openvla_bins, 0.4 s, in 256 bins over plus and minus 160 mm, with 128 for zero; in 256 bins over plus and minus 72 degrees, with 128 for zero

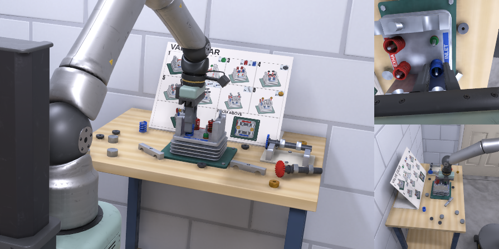R 8 5 1533, -8 95 30, -27 27 -92, 24. Camera 545, 8 -95 -29

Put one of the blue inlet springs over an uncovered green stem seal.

128 128 128 128 128 128 80
